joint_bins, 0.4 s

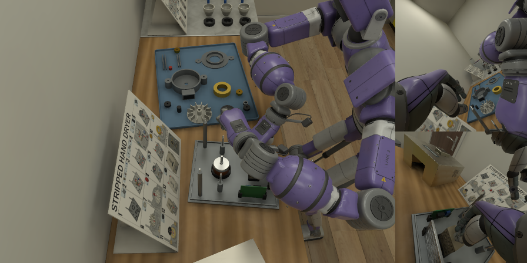R joints 108 -4 -91 106 43 -84 77, 383 212 112, 1 0 -100, 83 56 1, 2, tips 15 37 125, 24 55 125, 6 53 124, -10 40 66. L joints 62 67 -20 106 128 -59 -53, 482 202 252, 20 -54 -82, -28 77 -57, 12, tips 15 -33 125, 23 -60 126, 6 -61 125, -10 -40 66. Torso joints 394. Base. Camera 565 851 1027, 1 -63 -78, -100 1 -1

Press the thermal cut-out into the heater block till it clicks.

126 128 126 128 126 129 129 8 128 128 128 128 128 128 128 130 129 128 128 128 128 128 128 128 128 128 128 33 128 128 128 128 128 128 128 128 128 128 128 128 128 128 128 128
